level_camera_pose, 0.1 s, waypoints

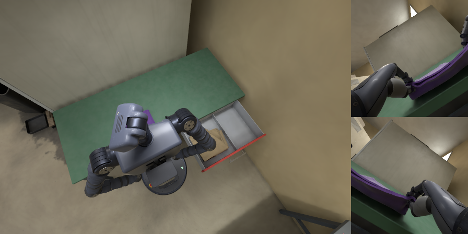R -120 1309 369, -50 58 65, -32 -81 48, 0, tips 14 48 120, 23 58 126, 3 59 126, -13 51 122, -27 53 109. L -319 1309 256, -21 58 79, 20 82 -54, 0, tips 16 -38 126, 22 -54 127, 9 -52 126, -13 -47 122, -27 -49 109. Base. Camera 2183, 1 92 38, 100 -1 0
R470827342450558565468419548000t500500500i500500500m500500500r500500500l500500500 L420827314479558579520582446000t500500500i500500500m500500500r500500500l500500500 B500500500

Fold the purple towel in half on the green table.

R470827342450557565468418548000t507530481i496475489m502486494 L420827314479557579520582446000t506452471i496529485m496513493r500499500l500499500
